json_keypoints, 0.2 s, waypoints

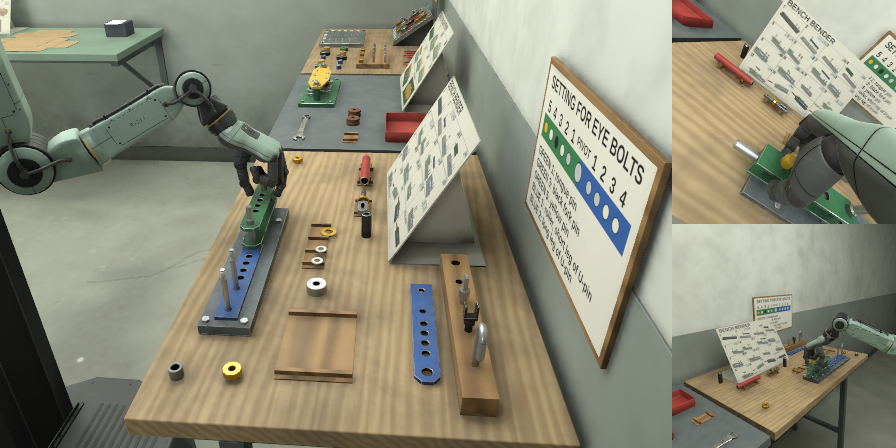R 514 189 81, -1 0 -100, 100 2 -1, 26, tips 20 25 149, 20 88 150, 8 52 89, -13 48 80. Base. Camera 793 -877 626, -9 86 -50, 99 10 -1
{"arm": {"points": [515.7, 189.2, 201.2, 491.6, 188.5, 81.4, 537.3, 189.5, 80.9], "thumb": [19.9, 25.2, 148.8], "index": [19.7, 87.8, 150.4], "middle": [8.2, 52.3, 89.2], "ring": [-13.4, 48.4, 79.7]}, "base": [0.0, 0.0, 0.000]}

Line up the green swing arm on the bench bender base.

{"arm": {"points": [515.9, 189.2, 201.2, 494.6, 188.6, 81.4, 534.6, 189.4, 81.0], "thumb": [18.9, 29.2, 148.8], "index": [19.8, 81.8, 150.4], "middle": [8.2, 52.3, 89.3], "ring": [-13.3, 48.4, 79.9]}, "base": [0.1, 0.0, 0.000]}
